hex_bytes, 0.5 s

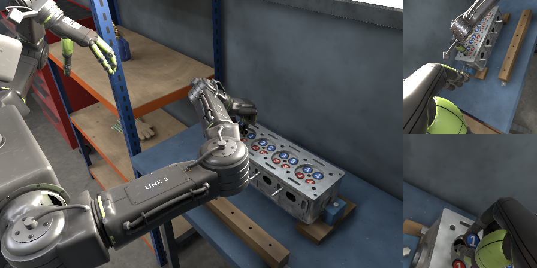R 95 584 807, 15 98 10, 87 -18 45, 0, tips 16 35 124, 17 56 126, 6 44 64, -10 42 58, -22 41 52. L -316 346 764, 0 100 -1, -100 0 3, 96, tips 15 12 123, 21 -106 124, 4 -106 125, -13 -107 122, -28 -104 102. Base. Camera 718, -4 60 80, 100 6 0

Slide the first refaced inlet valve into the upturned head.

800800800800800800DD47EF71780B7EB8F081580180081C8018038187FD80081B800800800800800800000800800800800800800800800800800800800800800800800800800
